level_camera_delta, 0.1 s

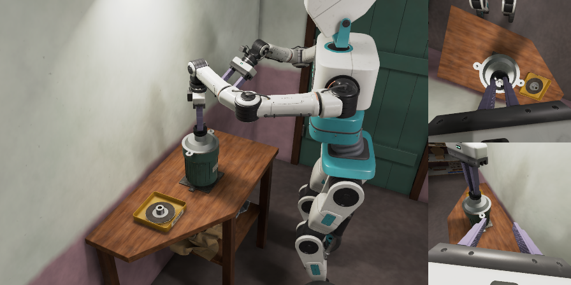R 23 932 1690, -66 64 -39, -51 0 86, 76. L -68 969 1485, 0 100 0, 4 0 -100, 20. Base. Camera 1252, -1 58 82, 100 1 0

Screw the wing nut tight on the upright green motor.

R500500500 L500500500500506500480 B500500500
